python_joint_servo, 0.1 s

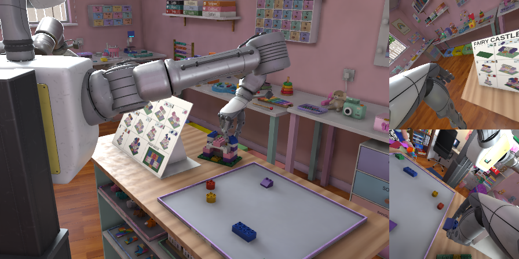R joints 75 90 -88 95 135 -88 -119, 463 -504 150, 0 0 -100, -66 75 0, 14, tips 15 29 134, 16 70 135, 7 48 68, -12 46 60. L joints 77 55 -56 137 62 -102 92, 552 107 315, 0 0 -100, -100 0 0, 104, tips 9 10 133, 25 -112 135, 6 -113 135, -11 -113 131. Torso joints 715. Base. Camera -726 -490 634, 93 10 -36, 10 -99 0
right.servo_j([1.304, 1.576, -1.541, 1.659, 2.353, -1.540, -2.084])
right.gripper.move(0.014)
right.move_thumb(0.015, 0.029, 0.134)
right.move_index(0.016, 0.070, 0.135)
right.move_middle(0.007, 0.048, 0.068)
right.move_ring(-0.012, 0.046, 0.060)
left.servo_j([1.341, 0.954, -0.974, 2.399, 1.084, -1.778, 1.606])
left.gripper.move(0.104)
left.move_thumb(0.009, 0.010, 0.133)
left.move_index(0.025, -0.112, 0.135)
left.move_middle(0.006, -0.113, 0.135)
left.move_ring(-0.011, -0.113, 0.131)
torso.move(0.715)
base.move(0.000, 0.000, 0.000)

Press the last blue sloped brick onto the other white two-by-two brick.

right.servo_j([1.314, 1.415, -1.503, 1.454, 2.298, -1.685, -2.210])
right.gripper.move(0.000)
right.move_thumb(0.019, 0.070, 0.116)
right.move_index(0.025, 0.029, 0.114)
left.servo_j([1.341, 0.954, -0.974, 2.399, 1.085, -1.778, 1.606])
